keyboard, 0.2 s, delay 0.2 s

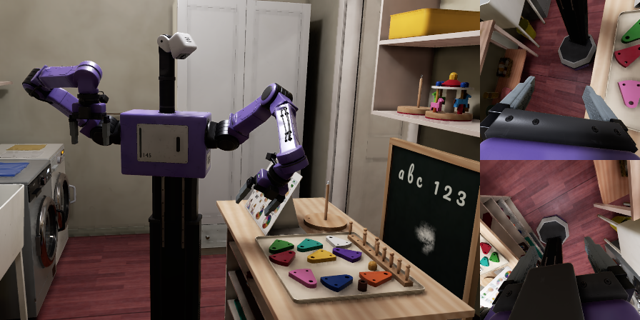R -481 247 1404, 0 100 0, -100 0 7, 94. L 55 411 1291, -49 78 38, 87 43 23, 94. Base. Camera 1505, 1 21 98, 100 -3 0

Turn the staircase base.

L> d56 f38 w38 k1 q9 j1
